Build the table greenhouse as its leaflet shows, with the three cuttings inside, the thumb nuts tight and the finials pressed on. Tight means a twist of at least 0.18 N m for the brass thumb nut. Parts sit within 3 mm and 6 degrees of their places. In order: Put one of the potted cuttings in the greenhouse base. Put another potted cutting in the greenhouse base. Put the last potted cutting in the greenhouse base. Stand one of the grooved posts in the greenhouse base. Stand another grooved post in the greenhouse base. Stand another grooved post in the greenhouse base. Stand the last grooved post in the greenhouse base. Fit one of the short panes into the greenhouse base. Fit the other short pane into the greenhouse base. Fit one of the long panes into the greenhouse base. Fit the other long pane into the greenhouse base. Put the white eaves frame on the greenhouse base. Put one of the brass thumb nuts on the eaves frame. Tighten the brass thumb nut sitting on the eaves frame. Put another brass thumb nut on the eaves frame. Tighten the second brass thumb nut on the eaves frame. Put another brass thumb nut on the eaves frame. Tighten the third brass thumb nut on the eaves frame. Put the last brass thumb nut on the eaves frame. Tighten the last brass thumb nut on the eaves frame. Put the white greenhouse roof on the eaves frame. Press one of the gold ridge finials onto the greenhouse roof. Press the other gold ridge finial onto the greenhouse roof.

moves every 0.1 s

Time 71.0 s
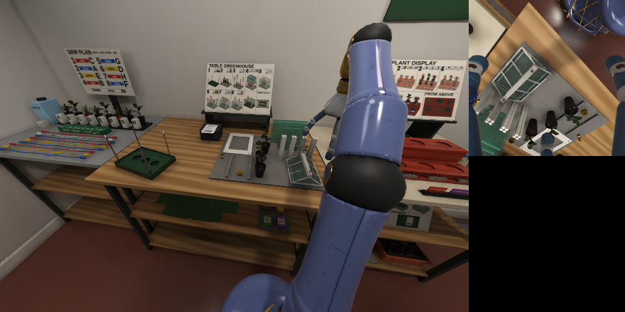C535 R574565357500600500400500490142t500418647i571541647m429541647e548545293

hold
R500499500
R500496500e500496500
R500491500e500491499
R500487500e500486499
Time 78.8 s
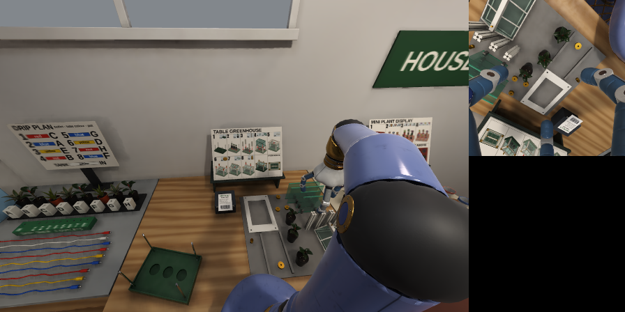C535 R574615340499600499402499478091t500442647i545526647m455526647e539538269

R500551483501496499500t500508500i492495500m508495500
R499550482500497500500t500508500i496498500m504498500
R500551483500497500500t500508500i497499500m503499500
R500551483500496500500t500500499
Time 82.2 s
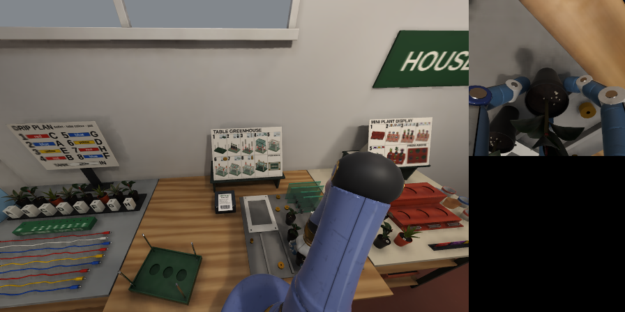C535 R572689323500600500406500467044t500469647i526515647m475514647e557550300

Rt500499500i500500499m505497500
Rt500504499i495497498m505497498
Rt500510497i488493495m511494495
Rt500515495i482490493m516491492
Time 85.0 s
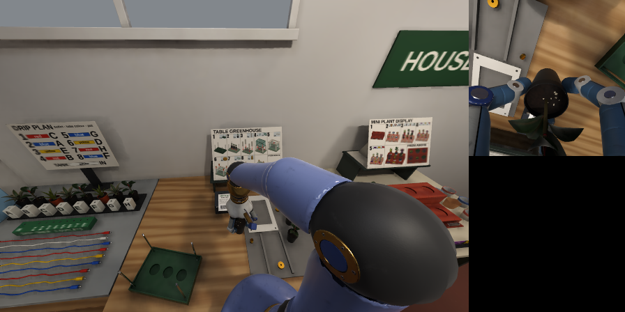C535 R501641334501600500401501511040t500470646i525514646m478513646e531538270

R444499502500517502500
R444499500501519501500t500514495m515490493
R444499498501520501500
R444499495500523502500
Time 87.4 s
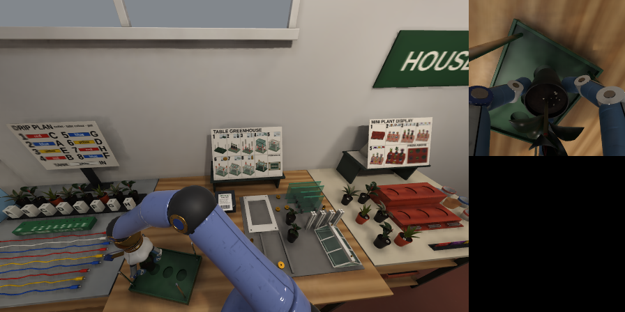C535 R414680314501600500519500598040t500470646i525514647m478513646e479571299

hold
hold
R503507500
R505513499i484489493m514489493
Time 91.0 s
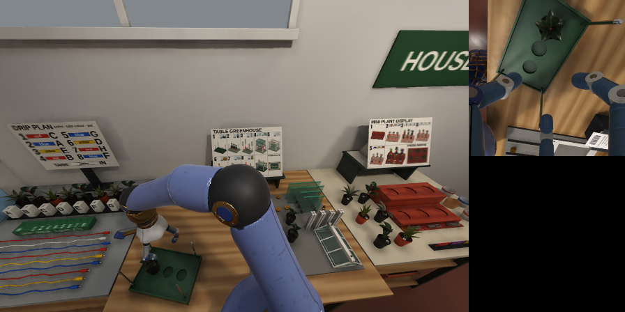C535 R437650319499600500518500598068t500458647i536521646m464521647e502550291

R555500512
R555500512
R555500512
R555500512
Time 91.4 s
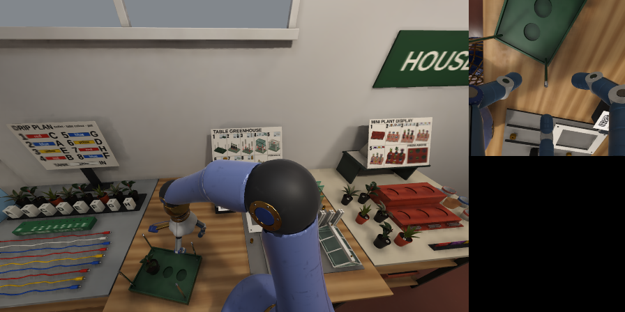C535 R460650324499600500519500598068t500458647i536521646m464521647e516543285

R555500512
R555500512
R555500512
R554500512
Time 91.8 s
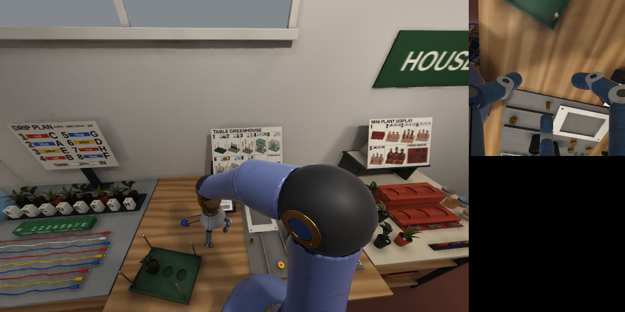C535 R484649329499600500519500598068t500458647i536521646m464521647e525540278

R555500512
R555500512
R555500512
R555500512
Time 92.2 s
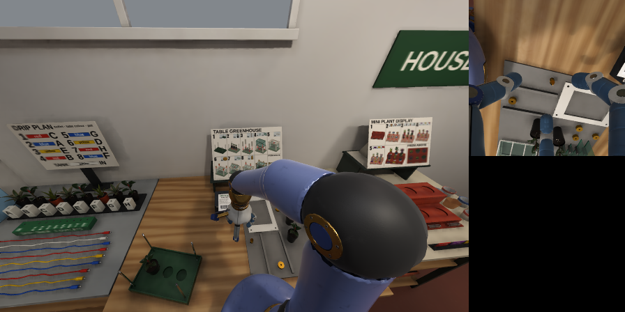C535 R504649333499600500518500598068t500458647i536521646m464521647e531538273

R555501512
R555500513
R555500513500500498500
R555500512
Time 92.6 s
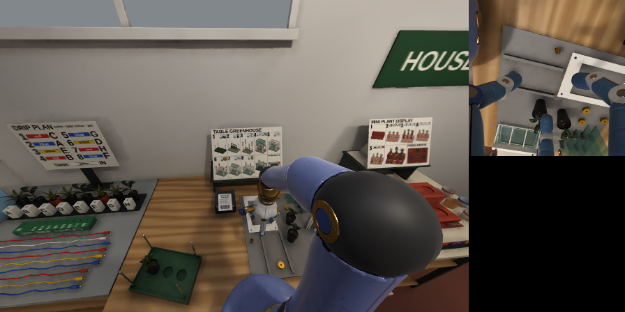C535 R530650339499600500518500598068t500458647i536521646m464521647e534538273

R555500512
R555500512
R555500513
R555503512
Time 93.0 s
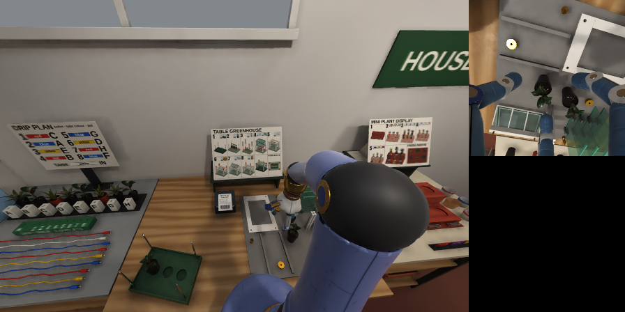C535 R551650344499600500519500598068t500458647i536521646m464521647e538539279

R553508512
R542521510
R528533507
R515532504
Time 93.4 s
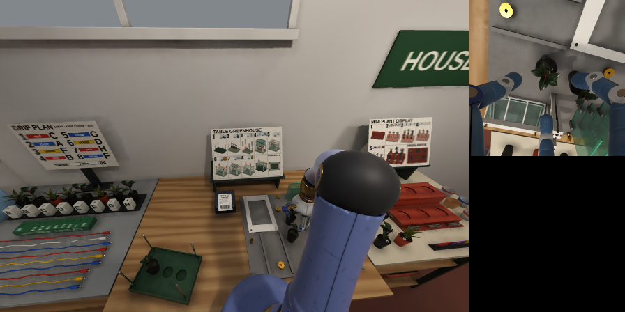C535 R569660348499600500519500598068t500458647i536521646m464521647e543543290

R505525501e509507515
R501513500
R500504500
hold
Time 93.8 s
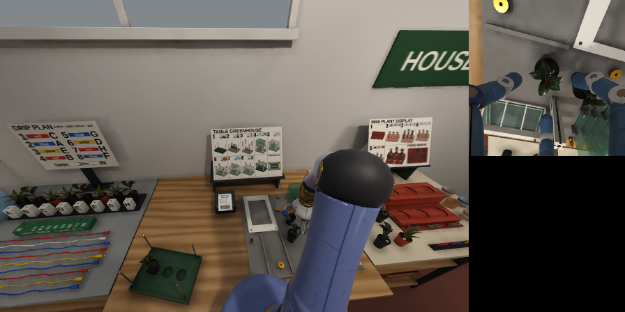C535 R570665348500600500519500598068t500458647i536521646m464521647e546545295

hold
R500512500
R500524499
R500530500
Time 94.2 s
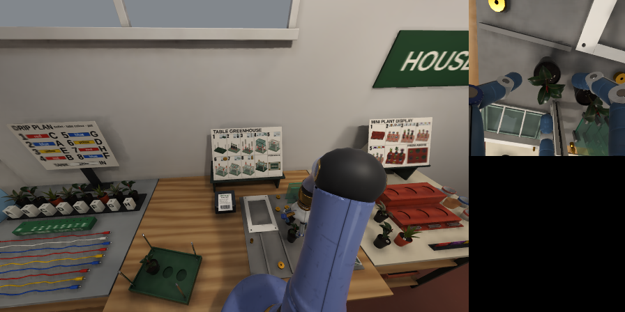C535 R570671347500600500519500598068t500458647i536521646m464521647e547547298

R500531500
R500531499
R500529499
R500525500
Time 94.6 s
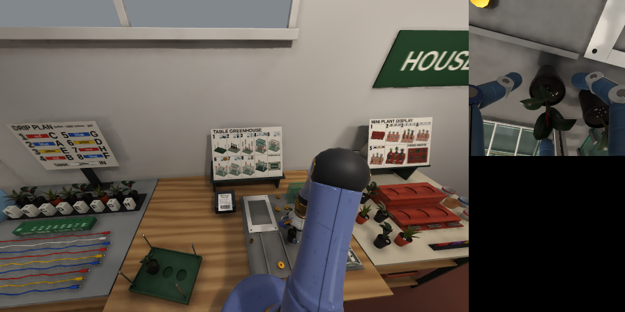C535 R570684347500600500519500598068t500458647i536521646m464521647e550553307

R500519500
R500511500
hold
hold
hold
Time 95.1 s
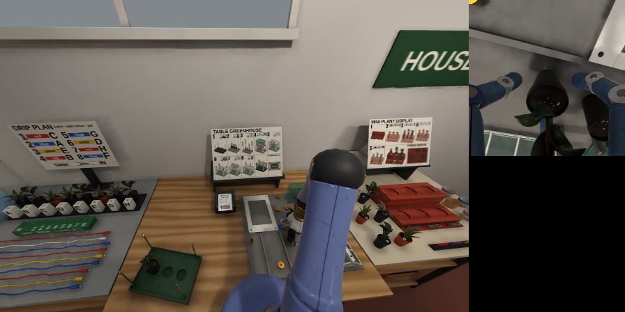C535 R570689347500600500519500598068t500458647i536521646m464521647e552555310

hold
Rt500503500i498499501m503499500
Rt500506500i496498501m505497500
Ri496497500
Rt500506500i495497500m505497500
Rt500506500i495497500m506497500
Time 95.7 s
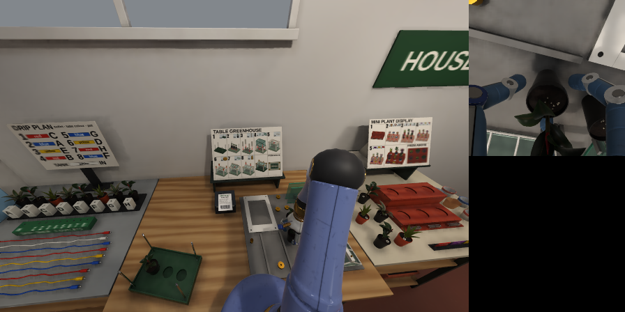C535 R570688347500600500519500598057t500464647i532519647m468518647e552555310

Rt500506500i495497500
Rt500506500i495497500m506497500
Rt500506500i495497500m506497500
Rt500506500i495497500m506497500
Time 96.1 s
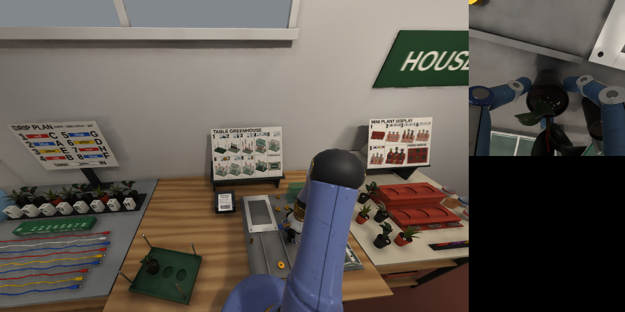C535 R570688347500600500519500598045t500470647i527516647m473515647e552555310

Rt500502499i498499499m503498499
Rt500506497i492496497m509495496
Rt500511495i486492494m515491493
Rt500514494i482490492m518489491
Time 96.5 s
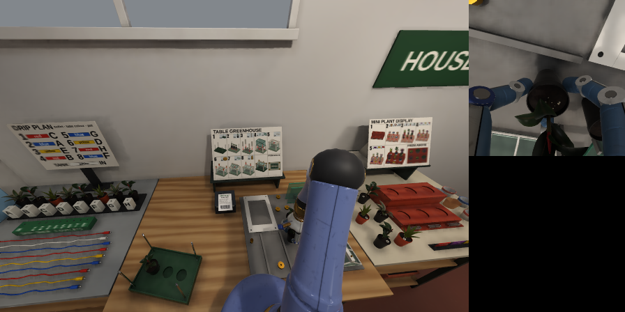C535 R570688347500600500519500598041t500473646i526515647m475515647e552555310

Rt500513495
hold
hold
R500485500
R500469500
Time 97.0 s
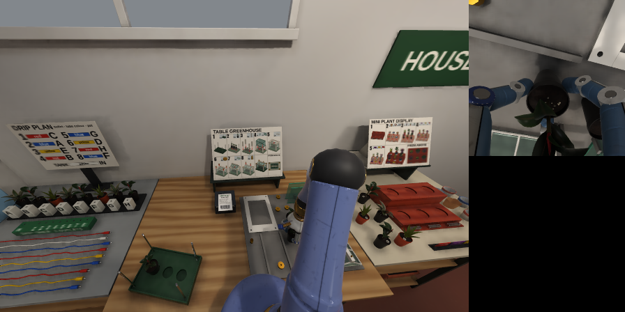C535 R570686347500600500519500598040t500473646i525514646m476514647e551554308

R500456499
R500448499
R499444500
R495444500
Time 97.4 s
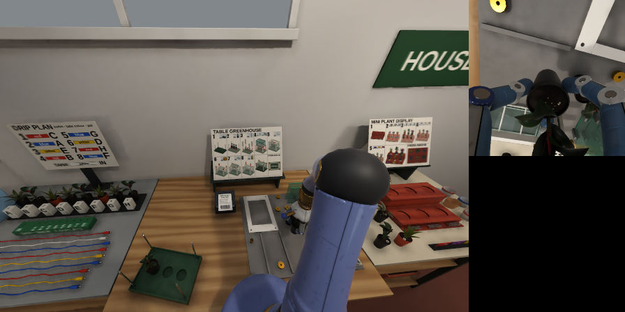C535 R570665347500600501519499598040t500473646i525514646m476514647e546545294

R486447501499501500500
R475452501499502500500
R462464502
R452476502500502500500
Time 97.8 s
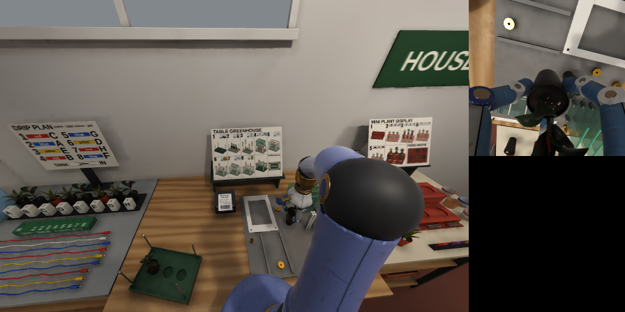C535 R562646348500600501520499598040t500473646i525514646m476514647e539540281

R446487502500503501500
R443494502499503501500
R443498502499502501500
R443499502500502501500
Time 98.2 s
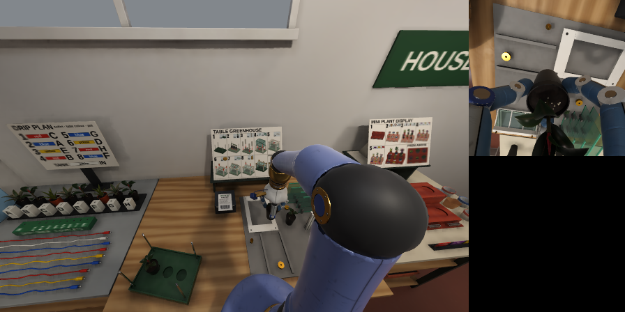C535 R539641348501600500524500597040t500473646i525514646m476514646e535539277

R443499501500503501500
R443499499500504501500
R443499497500504501500
R443499494500504501500
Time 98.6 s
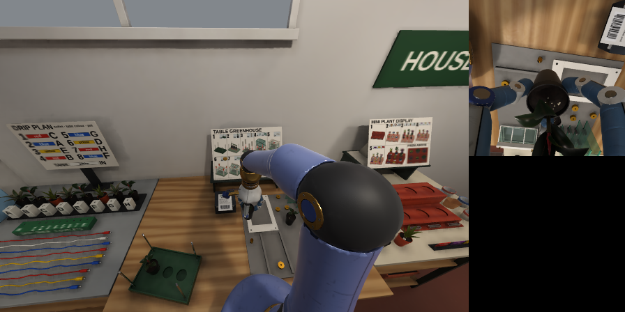C535 R511641348501600500529500596040t500473646i525514646m476514646e531540279

R443499491500505501500
R444499488500505501500
R445499486500505501500
R446499483500506501500
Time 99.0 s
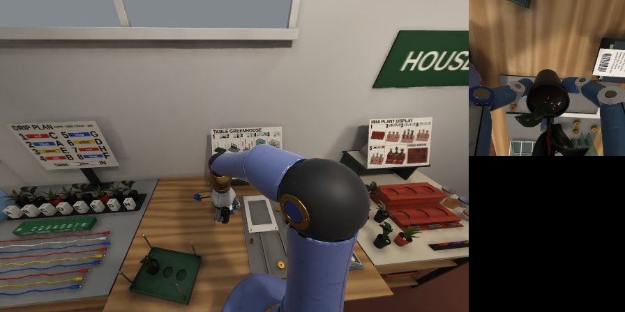C535 R487641343501600500536500593040t500473646i525514646m476514646e526541282

R447498480500507501500
R449498477500508501500
R450499474500508501500
R451499472501508501500
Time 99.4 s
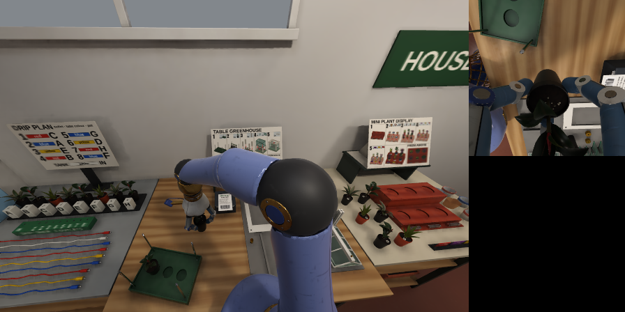C535 R465640333501600500547500588040t500473646i525514646m476514646e519542284

R452499470500509501500
R453500469500509501500
R454505470500509501500
R455513471500508501500
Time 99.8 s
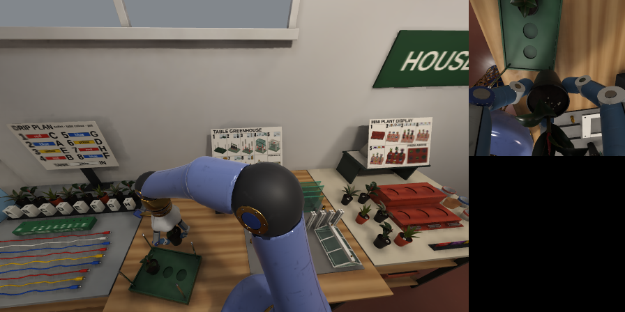C535 R444641320501600500558499581040t500473646i525514646m476514646e509545285

R462526475500507501500
R471539481500506501500
R482549489
R491554495500501501500
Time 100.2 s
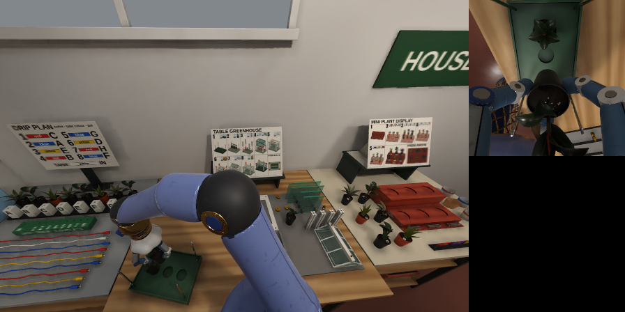C535 R431656311501600500565499576040t500473646i525514646m476514646e497552289

R498553499
R501549500
R501539500
R501527501
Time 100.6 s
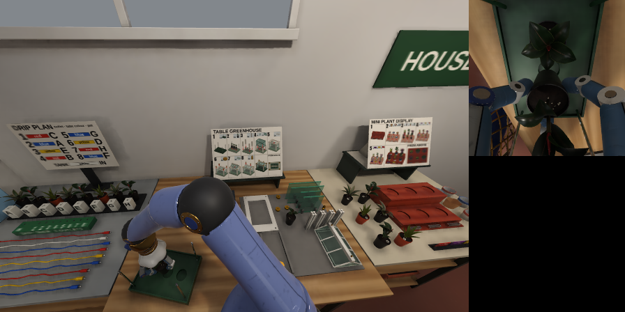C535 R430677311501600500565499576040t500473646i525514646m476514646e488560294

R502513501500500501500
hold
hold
hold
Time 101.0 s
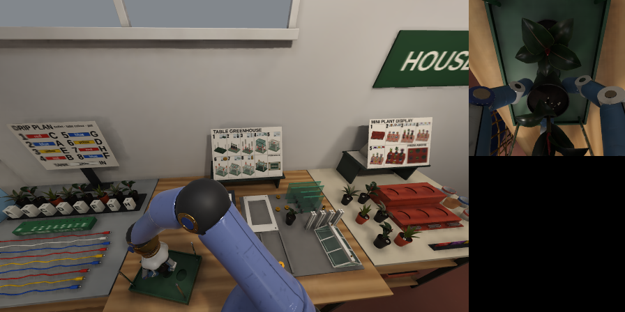C535 R430680311500600500565500576040t500473646i525514646m476514646e487561294

hold
hold
Ri482492493
R500500501
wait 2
R500499500
hold
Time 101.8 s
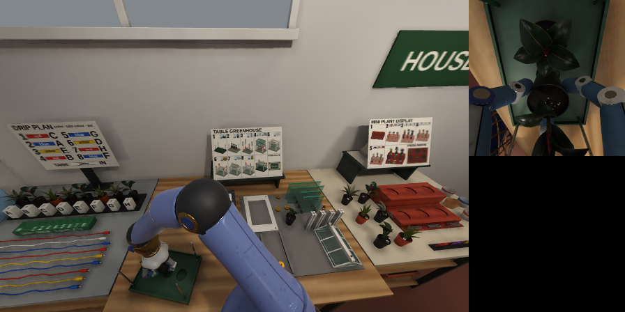C535 R430681311500600500565500576040t500473646i525515646m475514647e487561295

R500504500
R501513500
R501518500e494509507
R501518500
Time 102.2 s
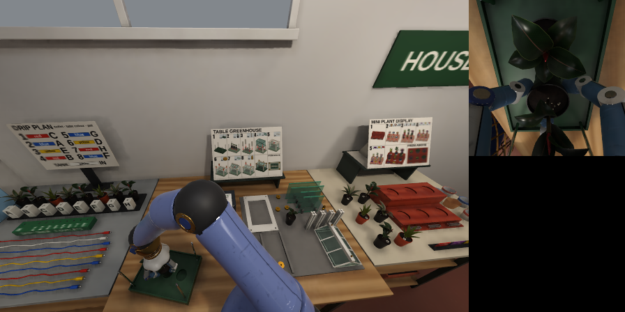C535 R430685311500600500565500576040t500473646i525515646m475514647e485564296

R501513500
hold
hold
hold
Rt500509497i487493495m514493495
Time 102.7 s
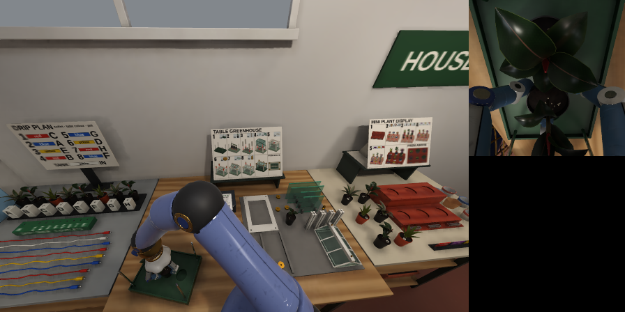C535 R430688311500600500565500576040t500473646i525515646m475514646e483565297

Rt500503499i495498499m505498499
Rt500499500i501500500m499500500
Rt500499500i501501500m499500500
Rt500498500i501501500m499501500
Rt500498500i502501500m498501500
Rt500494500i505503500m495503500
R500500500t500489500i509505500m491506500
Rt500490500
